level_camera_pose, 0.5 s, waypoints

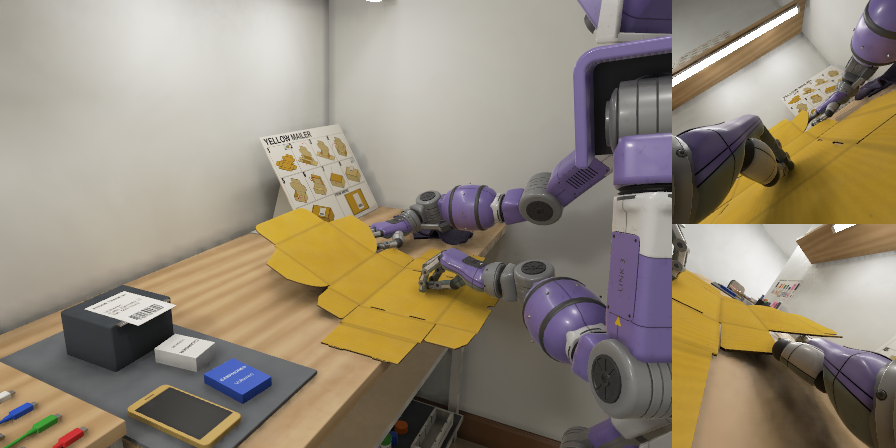R 95 464 1225, -42 87 -24, -76 -49 -43, 46, tips 52 88 73, 26 146 93, 4 154 102, -18 145 97. L 197 423 996, -55 70 45, 54 71 -45, 0, tips 12 -49 121, 22 -50 126, 3 -53 126, -13 -48 122. Base. Camera 1214, 0 28 96, 100 0 0
R524616556458587476424451457046t500500500i500500500m500500500r500500500 L549606499445570545554571455000t500500500i500500500m500500500r500500500 B500500500

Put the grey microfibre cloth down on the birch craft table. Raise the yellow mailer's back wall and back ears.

R530607549461583460443444440043t501500501i506494509 L549609499447572545555569454000t503502501i499506498m501506498r501501500
